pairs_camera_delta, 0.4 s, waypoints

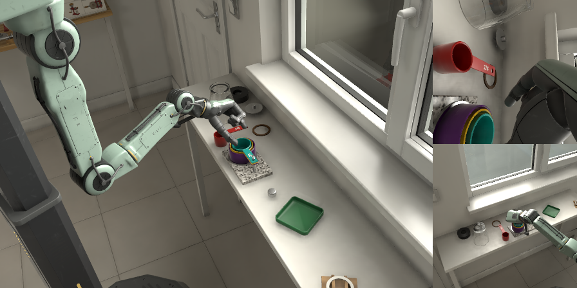R 75 -39 1558, 66 70 26, 37 -61 70, 48, tips 20 10 149, 19 102 150, 8 53 89, -13 48 80. Base. Camera 1064, -11 -77 -63

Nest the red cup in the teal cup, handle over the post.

position x=-2 y=-18 z=+13 rotation rx=-2.7 ry=-22.4 rz=-16.5 grip=+1 thumb thumb_x=+0 thumb_y=+0 thumb_z=+0 index index_x=+0 index_y=+1 index_z=+0 middle middle_x=+0 middle_y=+0 middle_z=+0 ring ring_x=+0 ring_y=+1 ring_z=+0 | base forward=+0 left=+0 turn_left=+0.0
